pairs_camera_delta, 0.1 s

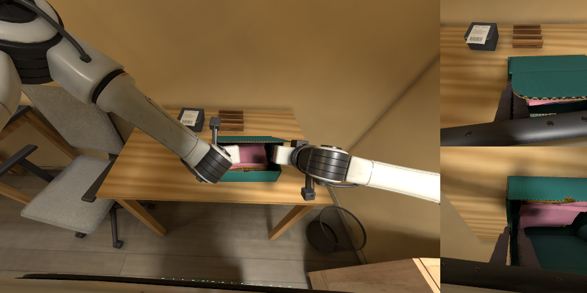R 209 20 565, 0 -5 100, -99 -12 -1, 18. L -14 18 565, 0 -6 100, 99 -12 -1, 2. Base. Head 3 49. Camera 574, 0 -66 -75

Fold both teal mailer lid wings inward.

R: position x=+1 y=-1 z=-1 rotation rx=-0.3 ry=+0.0 rz=+0.1 grip=-1 | L: position x=+0 y=+1 z=+0 rotation rx=-0.9 ry=-0.3 rz=-0.2 grip=+2 | base forward=+0 left=+0 turn_left=+0.0
